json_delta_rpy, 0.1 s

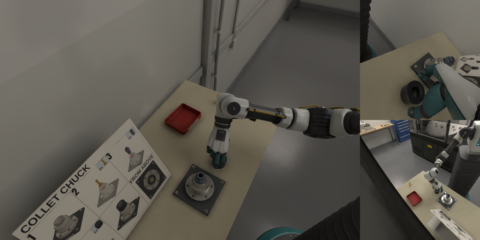R 458 -379 50, 1 0 -100, 28 96 0, 73, tips 15 3 124, 24 91 126, 6 91 126, -10 40 65, -22 40 58. Base. Camera 606 73 815, 1 -65 -76, -100 3 -3

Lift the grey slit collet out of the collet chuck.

{"arm": {"position": {"x": 0.6, "y": 0.9, "z": 13.3}, "rotation": {"roll": -1.4, "pitch": -2.8, "yaw": -0.1}, "grip": 0.77}}
